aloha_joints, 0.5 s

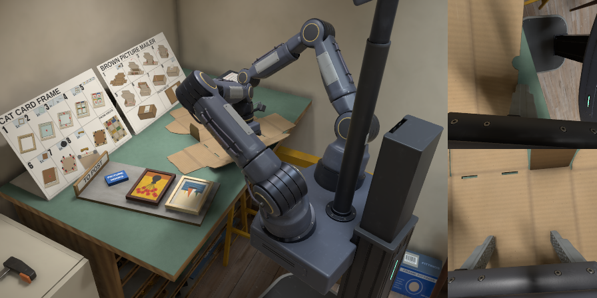R joints 4 46 4 89 1 41 -82, 540 -126 898, 8 40 -91, 98 -18 0, 89. L joints -9 58 38 94 -41 72 -32, 362 -39 925, -25 5 -97, -95 18 26, 0. Torso joints 539. Base. Camera -393 897 1803, 56 -59 -58, -73 -68 0
[-0.165, 1.005, 0.664, 1.649, -0.712, 1.253, -0.556, 0.00, 0.071, 0.797, 0.074, 1.558, 0.021, 0.711, -1.438, 0.81, 0.539, 0.000, 0.000, 0.000]

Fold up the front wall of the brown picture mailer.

[-0.190, 0.974, 0.662, 1.559, -0.743, 1.278, -0.594, 0.00, 0.073, 0.820, 0.073, 1.558, 0.016, 0.701, -1.445, 0.82, 0.538, 0.000, 0.000, 0.000]
